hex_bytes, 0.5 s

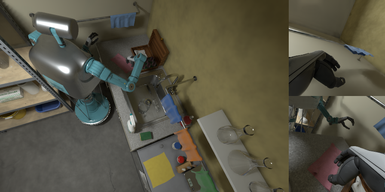R 33 1189 865, -3 100 2, -75 -4 66, 40, tips 15 19 124, 21 75 125, 4 75 126. L -308 1112 1098, 66 3 75, -1 100 -3, 33, tips 15 -23 124, 21 -71 125, 4 -71 125. Base. Camera 1278, 14 91 40, 99 -15 0

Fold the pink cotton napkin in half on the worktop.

8087FC832800800800948800800800800800800800800800802833803800800800A84800800800800800800800800800800800800
